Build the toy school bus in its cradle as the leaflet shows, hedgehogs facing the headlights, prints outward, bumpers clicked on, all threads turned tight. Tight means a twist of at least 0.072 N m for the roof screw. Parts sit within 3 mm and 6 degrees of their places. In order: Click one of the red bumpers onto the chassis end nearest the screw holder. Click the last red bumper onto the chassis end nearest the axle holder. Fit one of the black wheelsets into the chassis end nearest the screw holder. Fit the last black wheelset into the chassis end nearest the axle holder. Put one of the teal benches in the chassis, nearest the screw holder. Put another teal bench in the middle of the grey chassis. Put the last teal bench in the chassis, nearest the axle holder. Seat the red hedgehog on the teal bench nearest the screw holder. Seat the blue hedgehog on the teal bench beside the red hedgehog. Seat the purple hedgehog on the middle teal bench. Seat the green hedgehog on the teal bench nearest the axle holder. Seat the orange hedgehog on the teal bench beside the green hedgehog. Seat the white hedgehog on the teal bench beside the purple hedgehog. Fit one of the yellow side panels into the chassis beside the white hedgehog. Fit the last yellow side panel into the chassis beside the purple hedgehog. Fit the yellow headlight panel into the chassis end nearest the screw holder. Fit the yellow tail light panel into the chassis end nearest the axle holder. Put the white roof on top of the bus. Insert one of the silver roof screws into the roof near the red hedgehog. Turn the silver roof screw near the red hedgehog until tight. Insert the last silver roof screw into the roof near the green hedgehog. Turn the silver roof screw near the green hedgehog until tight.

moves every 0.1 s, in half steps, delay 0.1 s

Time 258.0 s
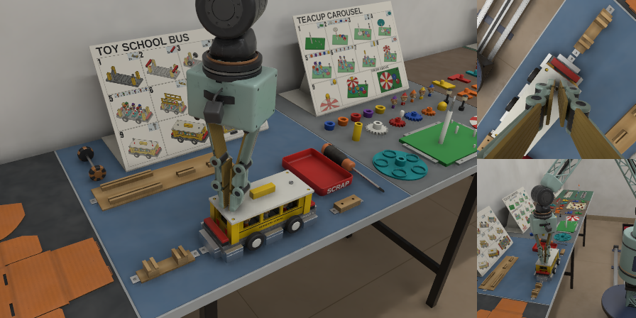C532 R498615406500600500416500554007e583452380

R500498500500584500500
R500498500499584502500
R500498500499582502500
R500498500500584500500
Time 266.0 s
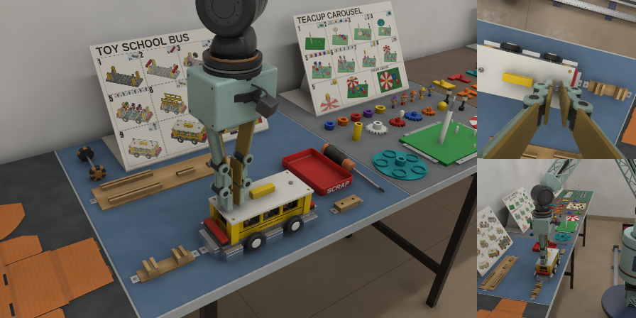C532 R498615406500600500426500433013e583452381

R500500500500442500500
R500500500500474500500
hold
hold
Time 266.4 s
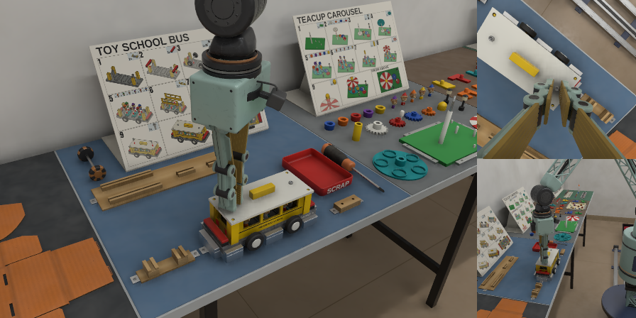C532 R498615406500600500453500412013e583452381

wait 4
R500502500
hold
hold
hold
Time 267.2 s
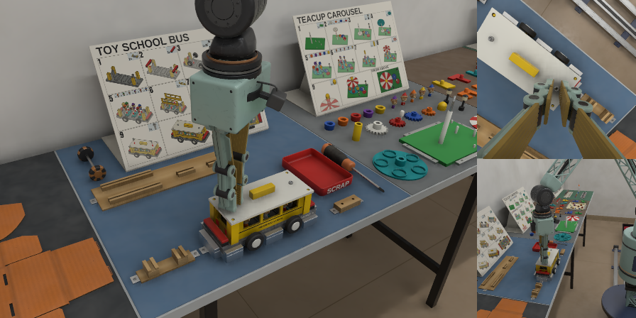C532 R498615406500600500452500412013e583452381

R500500500500500500487
hold
hold
hold
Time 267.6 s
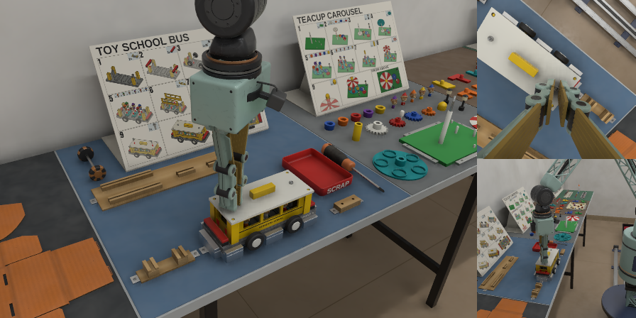C532 R498615406500600500452500412008e583452381

R500500500500510500500
R500500500500542500500
R500500500500570500500
R500498500500582500500
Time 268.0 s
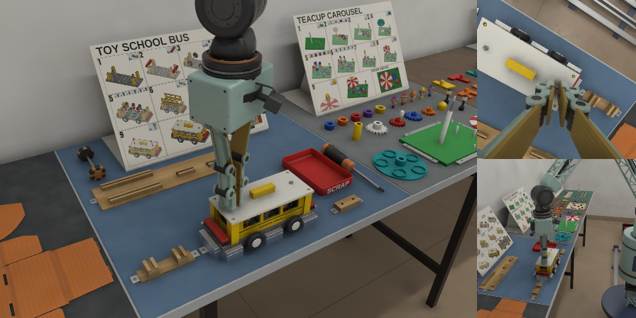C532 R498615406500600500436500423007e583452381

R500498500500584500500
R500498500500584500500
R500498500500584500500
R500498500500584500500
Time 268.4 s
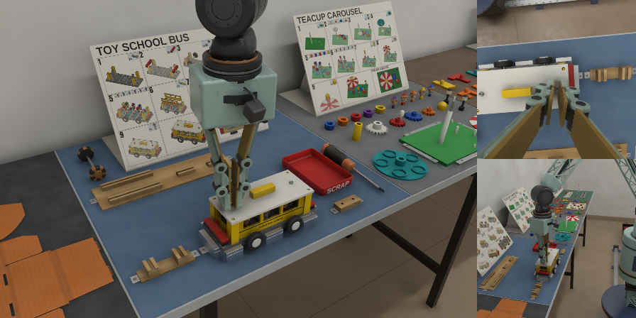C532 R498615406500600500403500476007e583452381

R500498500500584500500
R500498500500584500500
R500498500500584500500
R500498500500584500500
